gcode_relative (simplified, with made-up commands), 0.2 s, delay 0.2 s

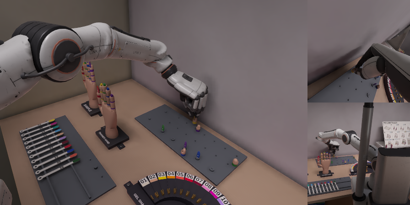R 798 333 71, 11 -12 -99, 70 -70 16, 0, tips 22 58 176, 23 76 178, 9 64 89, -15 61 80, -31 59 72. Base. Camera 372 -213 548, 34 77 -54, 92 -40 2

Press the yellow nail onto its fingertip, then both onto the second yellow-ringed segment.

G91 G1 X-29.1 Y7.6 Z34.1 A0.1 B0.3 C2.8 S0.0
